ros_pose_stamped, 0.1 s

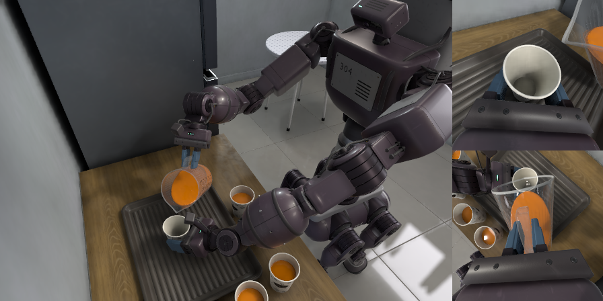R 755 28 195, 38 50 -78, 80 -60 1, 17. L 840 148 52, 66 -67 -35, -71 -70 0, 62. Camera 916 635 777, -32 -69 -65, -91 41 0
right_pose: {position: {x: 0.7551, y: 0.0280, z: 0.1948}, orientation: {x: -0.843, y: -0.424, z: -0.297, w: 0.146}}
right_gripper: {position: 0.0168}
left_pose: {position: {x: 0.8404, y: 0.1477, z: 0.0516}, orientation: {x: 0.759, y: -0.318, z: 0.525, w: 0.219}}
left_gripper: {position: 0.0625}

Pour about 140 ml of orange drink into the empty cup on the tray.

right_pose: {position: {x: 0.7564, y: 0.0319, z: 0.1947}, orientation: {x: -0.850, y: -0.429, z: -0.274, w: 0.133}}
right_gripper: {position: 0.0000}
left_pose: {position: {x: 0.8394, y: 0.1477, z: 0.0511}, orientation: {x: 0.759, y: -0.318, z: 0.525, w: 0.219}}
left_gripper: {position: 0.0616}
